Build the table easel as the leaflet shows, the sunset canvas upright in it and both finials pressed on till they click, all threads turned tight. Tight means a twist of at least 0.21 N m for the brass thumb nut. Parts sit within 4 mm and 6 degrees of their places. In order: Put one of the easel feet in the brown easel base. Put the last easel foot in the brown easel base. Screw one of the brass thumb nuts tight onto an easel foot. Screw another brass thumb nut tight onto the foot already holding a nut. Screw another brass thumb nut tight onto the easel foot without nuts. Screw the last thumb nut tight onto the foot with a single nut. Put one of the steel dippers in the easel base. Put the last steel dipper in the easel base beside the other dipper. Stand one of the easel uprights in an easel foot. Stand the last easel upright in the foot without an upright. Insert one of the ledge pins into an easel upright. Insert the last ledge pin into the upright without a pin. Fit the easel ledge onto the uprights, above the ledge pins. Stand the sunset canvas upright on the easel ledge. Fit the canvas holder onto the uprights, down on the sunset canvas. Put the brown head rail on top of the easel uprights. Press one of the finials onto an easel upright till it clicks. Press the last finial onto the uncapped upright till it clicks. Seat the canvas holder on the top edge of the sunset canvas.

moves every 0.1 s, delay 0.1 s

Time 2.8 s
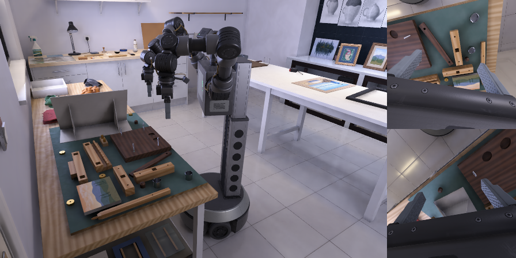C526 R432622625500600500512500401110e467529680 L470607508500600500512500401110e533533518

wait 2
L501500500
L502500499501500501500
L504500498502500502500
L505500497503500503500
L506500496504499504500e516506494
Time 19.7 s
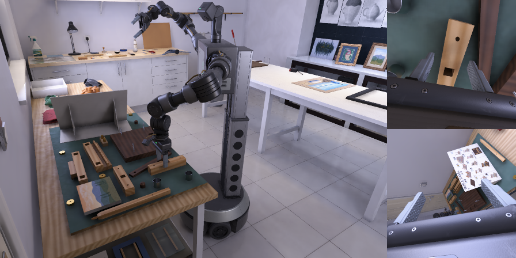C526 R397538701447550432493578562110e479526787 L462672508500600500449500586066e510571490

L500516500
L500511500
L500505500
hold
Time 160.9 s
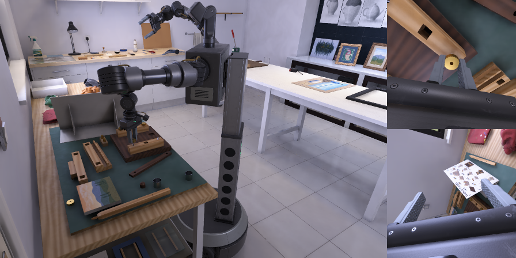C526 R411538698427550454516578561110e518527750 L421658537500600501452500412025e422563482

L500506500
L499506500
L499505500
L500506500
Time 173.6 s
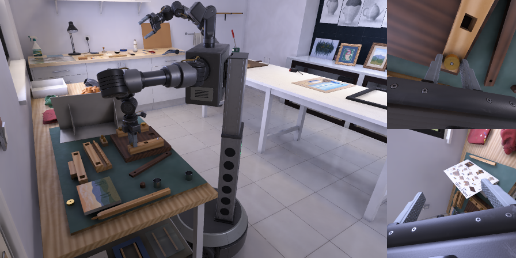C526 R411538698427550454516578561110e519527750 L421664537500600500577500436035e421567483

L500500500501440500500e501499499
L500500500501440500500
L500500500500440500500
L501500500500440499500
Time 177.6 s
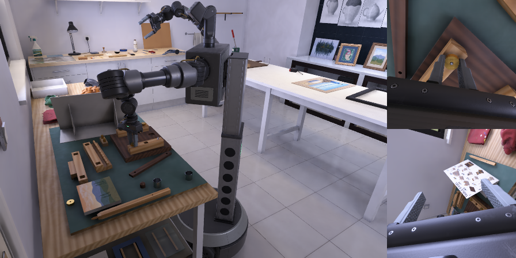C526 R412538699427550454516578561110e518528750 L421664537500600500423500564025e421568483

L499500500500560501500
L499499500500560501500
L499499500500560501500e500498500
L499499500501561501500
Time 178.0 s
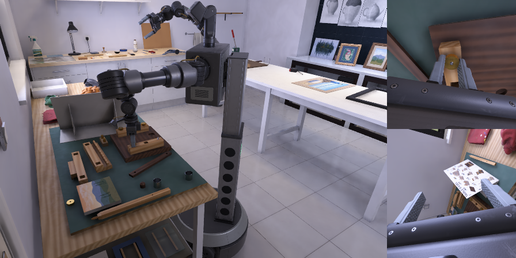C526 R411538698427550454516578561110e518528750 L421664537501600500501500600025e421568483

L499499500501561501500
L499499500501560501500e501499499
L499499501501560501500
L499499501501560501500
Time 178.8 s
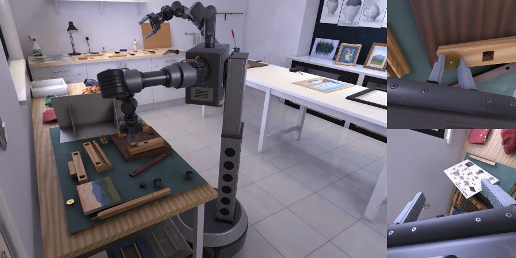C526 R411538698427550454516578561110e518528750 L421664537500600500600500509025e421567483

L500499501500561501500e500498500
L500499501500561501500
L500499501500560501500
L500499501500557501500
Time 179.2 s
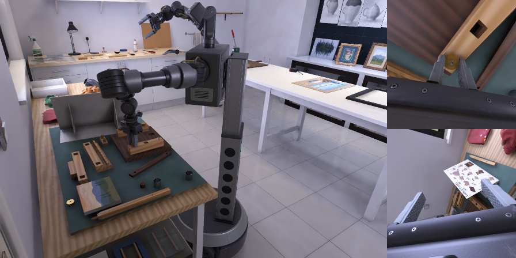C526 R411538698427550454516578561110e518528750 L421664537500600500576500436025e421567483

L500499501500539500500
Le499497501
hold
hold
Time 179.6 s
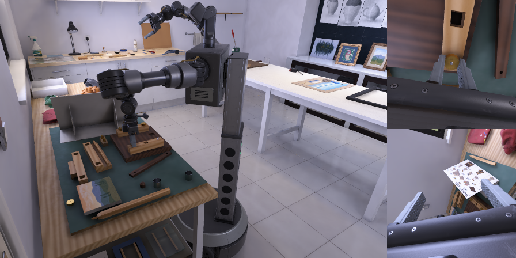C526 R411537698427550454516578561110e518527750 L421664537500600500542500409025e421567484

hold
L501499501500500500510
hold
hold
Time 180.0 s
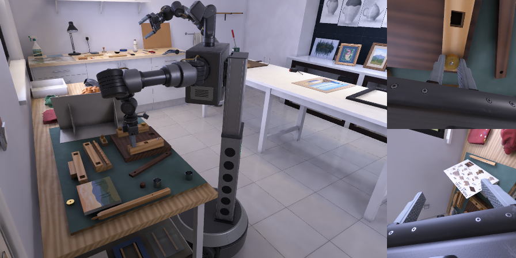C526 R411538698427550454516578561110e518527750 L421664538500600500541500409035e421567484

hold
L500500499500488500500
L500500499500467500500
L500500499501449500500
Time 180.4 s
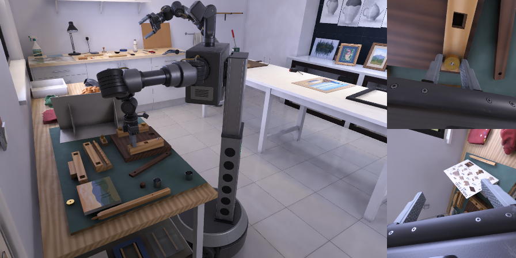C526 R411538698427550454516578561110e518527750 L421664537500600500556500417035e421567484

L500500500501442500500e501499500
L500500500500440500500
L500500500500440499500
L500499500500440499500
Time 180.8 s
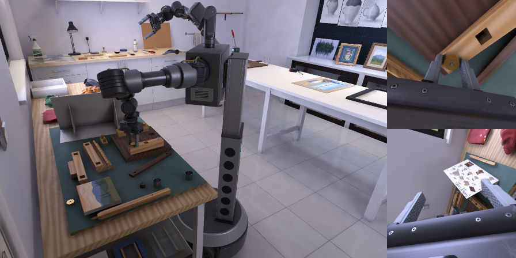C526 R412538698427550454516578561110e518528750 L421664537500600500598500479035e421567483

Re500500501 L500500500500439500500e500500500
L500500500500439500500
L500500500500439500500
Re499500500 L500500500500440500500e500499500
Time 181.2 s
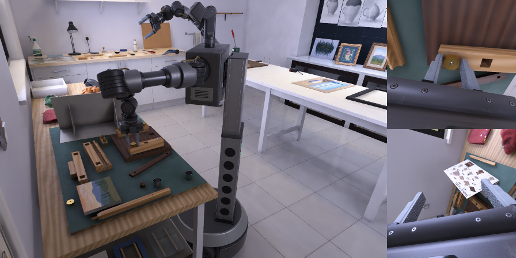C526 R411538698427550454516578561110e518528750 L421664537500600500588500547035e421567483

L500500500500440500500
L500500500500440500500
L501500500500440500500
Re500500500 L500500500500440500500e500499500
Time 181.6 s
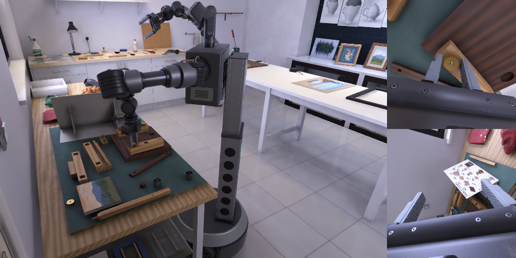C526 R411538698427550454516578561110e518528750 L421664537500600500520500598035e421568483

L500500500500440500500
L500500500501440500500
L500500500501440499500e501500499
L501500500500439499500
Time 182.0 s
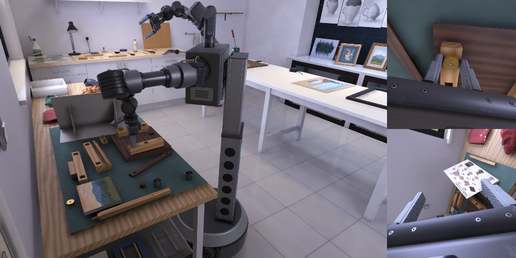C526 R411538699427550454516578561110e518528750 L421664537500600501445499583035e421568483

L500499500500440499500
Re500501500 L500500500500440500500e500500501
L500500500500440500500
L500500500500440500500
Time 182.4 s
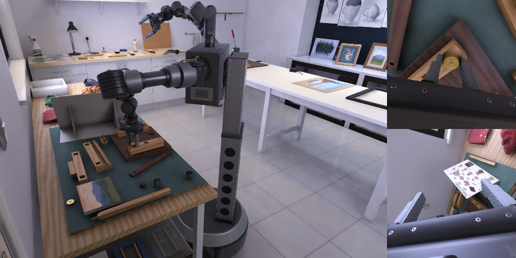C526 R411538698427550454516578561110e518528750 L421664537500600500404500529035e421568483

Re501500500 L500499500500440500500e500499500
L500500499500440499500
L500500500500440499500
L500500500501440500500e500500500
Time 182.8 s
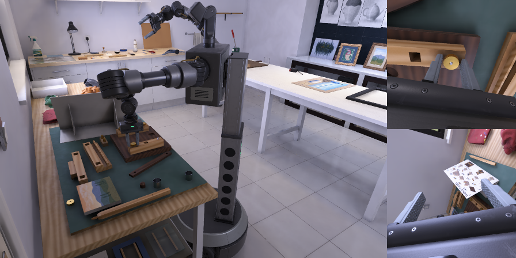C526 R412538698427550454516578561110e518528750 L421664537500600500412500453035e421568483

L500500500500440500500
L500500500500451500482
L501500500500472499500
hold
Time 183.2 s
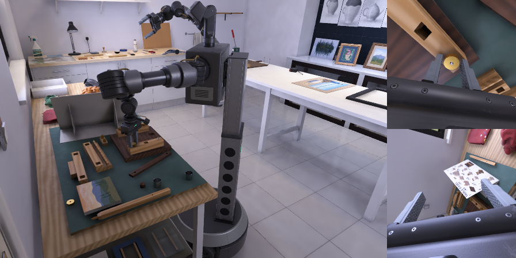C526 R412538698427550454516578561110e518527750 L421664537500600500463500407030e421568483

L500500500500499500500
hold
hold
L500500500500512500500
L500500500500533500490
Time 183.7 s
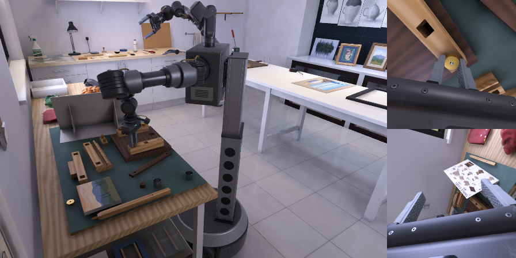C526 R412538698427550454516578561110e518528750 L421664537500600500463500407025e421568483

L500500500500551500500e500499500
L500500500500558500500
L500500500500560501500
Re500500501 L500500500500560501500e500498500
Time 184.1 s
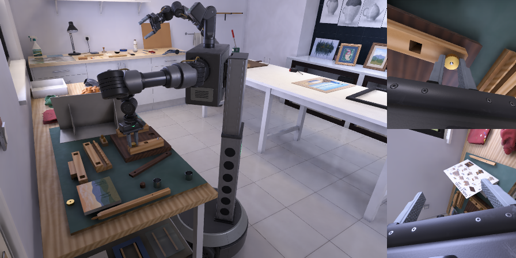C526 R411538699427550454516578561110e518528750 L421664537500600500412500453025e421568483

L500499500500561501500
L500499500500561501500
L500499500500561501500
L500499500500560501500e500499500
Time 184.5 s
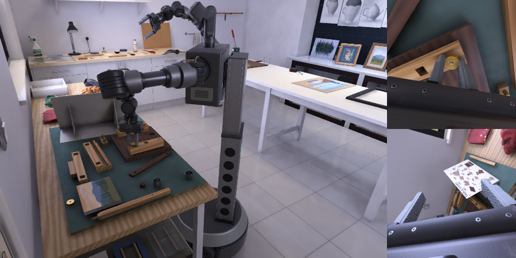C526 R411538698427550454516578561110e518528750 L421664538500600500402500520025e421568483

L499499500500559501500
L499499500500560501500
L499499500500561501500e500499500
L499499500500560501500
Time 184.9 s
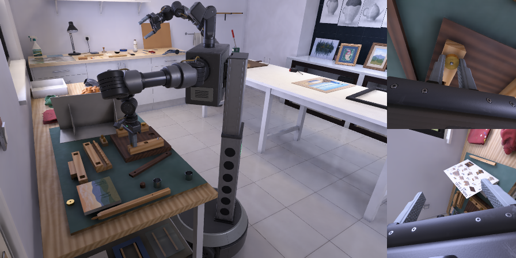C526 R412538698427550454516578561110e518528750 L421664537501600500453500588025e421568483

L499499500500561501500
L499499500500560501500e500498500
Re502497499 L499499500501560501500
L499499500501560501500
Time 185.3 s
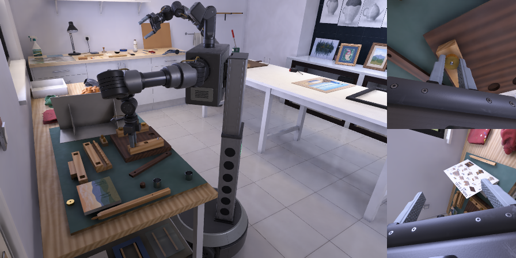C526 R412538698427550454516578561110e518528750 L421664537501600500529500596025e421567484

L499499501501561501500
L499499501501560501500
L499499501501561501500e501499499
L499499501501560501500
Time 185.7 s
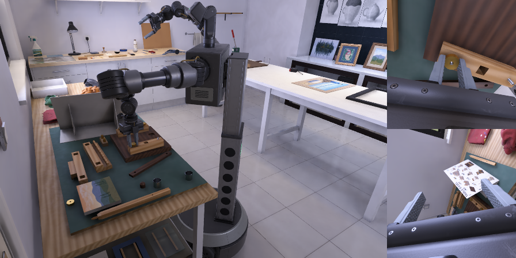C526 R411538698427550454516578561110e518527750 L421664537500600500589500546025e421568483

L499499501501560501500
L500499501500561501500e500499500
L500499501500560501500
L500499501500561501500
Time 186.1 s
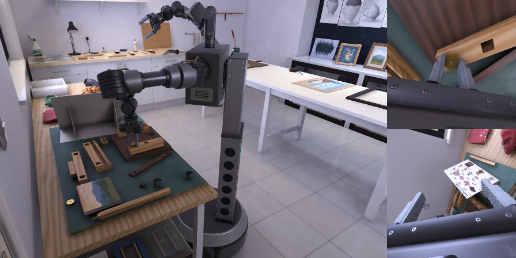C526 R411538698427550454516578561110e518528750 L421664537500600500595500470025e421567484

L500499501500560501500e500499500
L500499501500561501500
L500499501500549500500
L500499501500528500500
